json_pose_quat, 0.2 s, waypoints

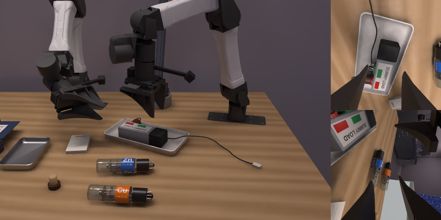R 334 -86 916, 46 82 -35, 9 35 93, 44. L 290 73 916, -2 -6 -100, 98 -21 -1, 60. Camera 1096 294 1299, -88 -22 -42, -23 97 -1
{"right": {"position": [0.334, -0.086, 0.916], "rotation": [0.171, 0.172, 0.802, 0.545], "gripper": 0.044}, "left": {"position": [0.290, 0.073, 0.916], "rotation": [0.019, 0.776, 0.630, -0.028], "gripper": 0.060}}

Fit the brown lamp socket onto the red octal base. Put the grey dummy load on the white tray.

{"done": true}
